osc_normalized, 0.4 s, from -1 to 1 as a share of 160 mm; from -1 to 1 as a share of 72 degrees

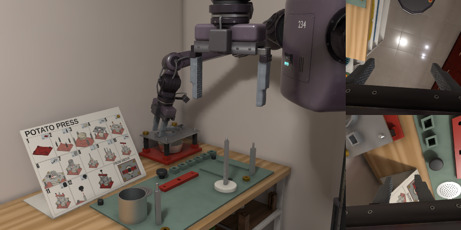R 460 -492 179, 22 -17 -96, -42 87 -25, 42. L 377 277 483, 0 0 -100, -78 62 0, 110. Base. Camera 530 888 615, -9 -96 -26, -100 10 -1

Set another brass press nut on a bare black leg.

[0.104, 0.583, -0.003, -0.029, 0.071, 0.252, 0.23, 0.001, 0.002, 0.000, 0.000, 0.000, 0.000, -1.00, 0.000, 0.000, 0.000]
